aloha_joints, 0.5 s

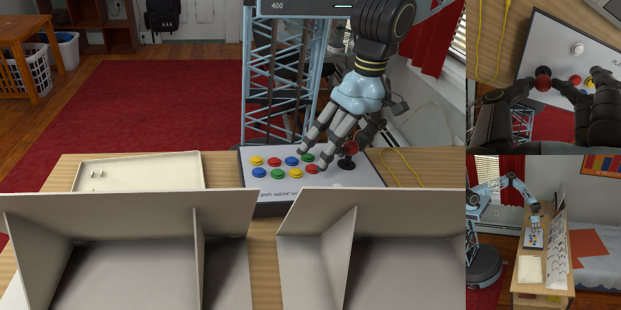R joints -59 84 -80 109 88 79 15, 681 88 104, 0 0 -100, 42 -91 0, 27, tips 0 -27 175, 30 96 176, 0 24 177, -30 107 171. Torso joints 584. Camera 1319 -152 537, -81 -3 -59, -4 100 0
[-1.023, 1.472, -1.392, 1.902, 1.538, 1.372, 0.265, 0.18, 0.000, -0.027, 0.175, 0.030, 0.096, 0.176, 0.000, 0.024, 0.177, -0.030, 0.107, 0.171, 0.584]

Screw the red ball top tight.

[-1.026, 1.476, -1.400, 1.904, 1.549, 1.380, 1.071, 0.08, 0.000, -0.010, 0.169, 0.030, 0.095, 0.177, 0.000, -0.003, 0.166, -0.030, 0.108, 0.171, 0.582]
